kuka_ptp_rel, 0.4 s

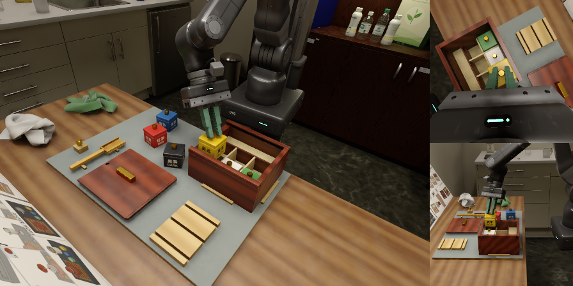R joints 3 29 99 39 46 -91, 504 28 163, 23 44 -87, 88 -47 -1, 14. Torso joints 486. Base. Camera 974 274 539, -70 -36 -61, -51 86 8

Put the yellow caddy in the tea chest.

PTP_REL {A1 0.50, A2 3.83, A3 0.53, A4 2.86, A5 -3.06, A6 -4.45}
GRIP(0.2)
